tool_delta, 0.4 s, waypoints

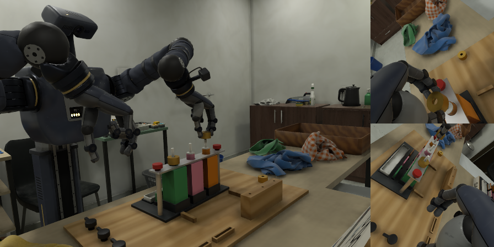R -154 125 521, 0 100 0, 73 0 69, 50, tips 15 14 124, 23 79 126, 6 79 125, -10 41 66, -21 39 59. L 53 147 811, 3 100 -2, -69 1 -72, 24, tips 15 -27 124, 24 -66 126, 6 -65 125, -10 -44 56, -22 -42 51. Base. Camera 1153, -1 14 99, 100 5 0

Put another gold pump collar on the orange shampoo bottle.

R500501500500500500501t499499500i500500500m500500500r500500499l501500499 L500500512500500500485t503474491i498516495m500511496r500500500l500500500
